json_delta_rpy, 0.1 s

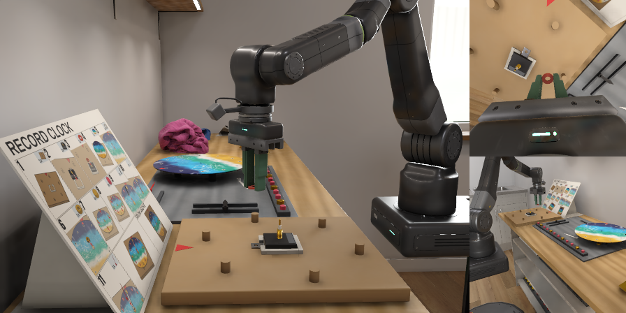R 548 303 128, 0 -1 -100, 59 -81 1, 23. Base. Camera 607 1142 344, -2 -98 -19, -100 3 0

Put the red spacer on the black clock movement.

{"arm": {"position": {"x": -11.6, "y": 20.3, "z": -0.8}, "grip": 0.18}}
